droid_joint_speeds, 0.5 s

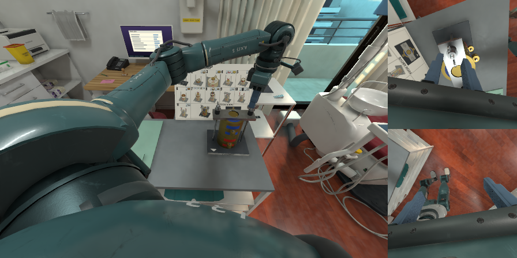R joints -14 134 42 93 -45 104 -148, 373 -304 476, 0 0 -100, 0 -100 0, 110. L joints 91 29 -79 70 -92 101 -39, 566 182 243, -1 -1 -100, -99 -17 1, 34. Torso joints 488. Base. Head 42 45. Camera 90 54 538, 52 47 -71, 67 -74 0

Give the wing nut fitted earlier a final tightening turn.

[0.00, 0.00, 0.00, 0.00, 0.00, 0.00, 0.00, 0.00, -0.06, -0.01, -0.02, -0.01, -0.02, -0.06, 0.05, 0.93, 0.000, 0.000, 0.000, 0.000, 0.00, 0.00]
